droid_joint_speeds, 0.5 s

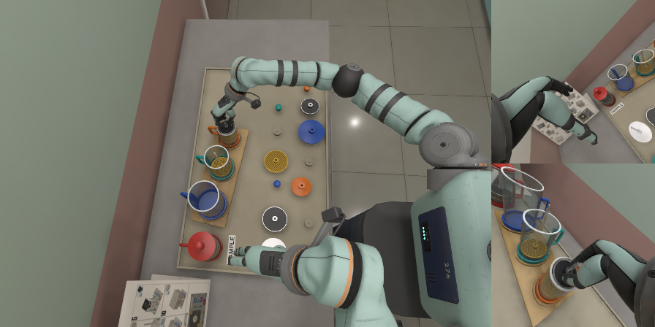R joints 55 60 -29 64 110 -79 11, 611 -371 1012, -7 21 -97, 94 34 0, 4, tips 13 28 104, 13 52 106, 6 37 55. L joints 136 51 -88 93 130 -99 102, 466 33 1311, 0 0 -100, -100 0 0, 81, tips 13 10 103, 18 -89 104, 3 -90 105. Torso joints 285. Base. Camera 462 37 1854, 8 -31 -95, -100 -7 -7

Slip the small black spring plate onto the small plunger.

[0.00, 0.00, 0.00, 0.00, -0.01, 0.01, 0.00, 1.00, 0.001, 0.003, -0.001, 0.001, -0.002, -0.002, 0.000, 0.002, -0.002, 0.00, 0.00, 0.00, 0.00, 0.00, 0.00, 0.00, 0.00, 0.000, 0.000, 0.000, 0.000, 0.000, 0.000, 0.000, 0.000, 0.000, 0.000, 0.000, 0.000, 0.000]
